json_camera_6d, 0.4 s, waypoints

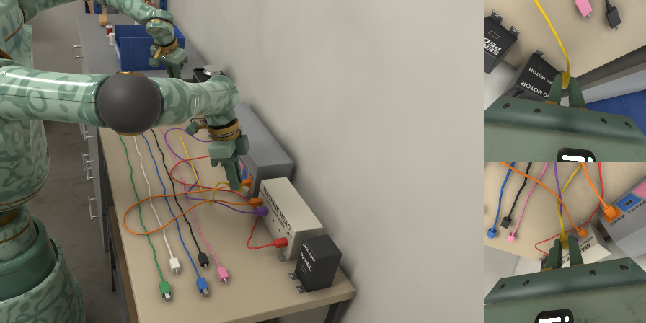R -15 47 1010, 18 87 47, 26 -50 83, 14. L -223 -277 1464, 9 61 78, -83 -39 40, 14. Base. Camera 705, 12 -83 -54
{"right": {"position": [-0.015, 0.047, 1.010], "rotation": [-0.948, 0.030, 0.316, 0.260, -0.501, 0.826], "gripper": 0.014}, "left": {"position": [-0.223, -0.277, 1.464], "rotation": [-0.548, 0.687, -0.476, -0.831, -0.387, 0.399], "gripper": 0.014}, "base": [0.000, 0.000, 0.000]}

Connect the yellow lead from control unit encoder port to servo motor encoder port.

{"right": {"position": [-0.046, -0.002, 1.099], "rotation": [-0.967, 0.253, -0.039, -0.179, -0.559, 0.810], "gripper": 0.000}, "left": {"position": [-0.238, -0.300, 1.518], "rotation": [-0.826, 0.501, -0.259, -0.526, -0.520, 0.673], "gripper": 0.000}, "base": [0.000, 0.000, 0.001]}
